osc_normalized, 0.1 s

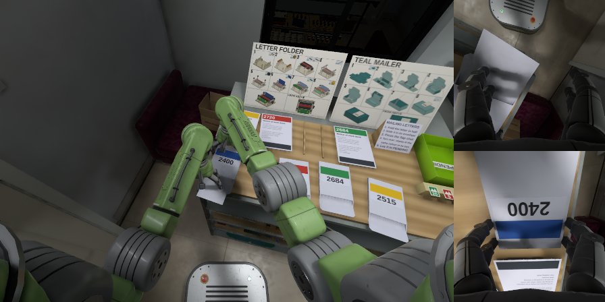R 581 -9 32, 0 0 -100, 31 95 0, 115, tips 19 -66 147, 18 65 147, -18 65 146, -18 -66 147. L 421 101 46, -10 7 -99, -19 98 8, 126, tips 18 74 146, 18 -74 147, -18 -72 147, -18 74 147. Base. Head 0 55. Camera 105 0 724, 57 0 -82, 0 -100 0

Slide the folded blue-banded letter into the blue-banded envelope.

[0.000, 0.000, 0.000, 0.000, 0.000, 0.000, -0.59, 0.000, 0.000, 0.000, 0.000, 0.000, 0.000, 0.000, 0.000, 0.000, 0.000, 0.000, 0.000, -0.035, 0.023, 0.001, -0.010, 0.006, -0.070, -1.00, 0.000, 0.000, 0.000, 0.000, 0.000, 0.000, 0.000, -0.012, -0.002, 0.000, 0.000, 0.000, 0.000, 0.000, 0.000, 0.000, 0.000]
